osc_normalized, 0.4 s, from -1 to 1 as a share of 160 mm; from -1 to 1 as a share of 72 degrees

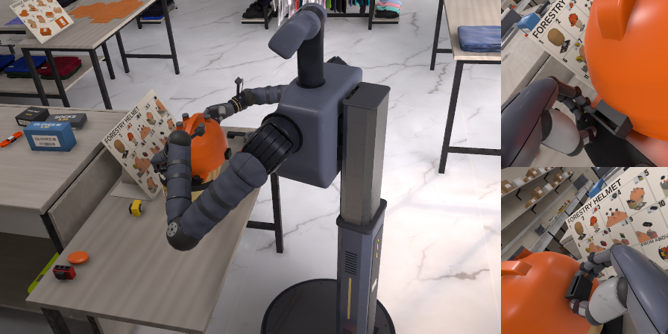R 563 -164 224, -26 95 -18, 96 27 0, 29, tips 15 23 124, 25 68 126, 7 68 125, -10 43 56, -22 42 51. L 526 133 194, 5 -3 -100, -98 18 -6, 16, tips 15 -31 123, 25 -62 125, 5 -63 124, -10 -40 59, -21 -40 54. Base. Camera -478 1104 1163, 46 -67 -58, -86 -51 -9

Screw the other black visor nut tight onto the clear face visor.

[0.000, 0.000, 0.000, 0.000, 0.000, 0.000, 0.70, 0.000, 0.000, 0.000, 0.000, 0.000, 0.000, 0.000, 0.000, 0.000, 0.000, 0.000, 0.000, 0.000, 0.000, 0.000, 0.002, 0.009, -0.003, 0.001, -0.007, -0.354, 0.98, -0.007, 0.024, 0.014, -0.003, -0.020, 0.003, 0.005, -0.021, 0.011, -0.005, -0.011, -0.018, -0.001, -0.006, -0.012, 0.000, 0.000, 0.000]
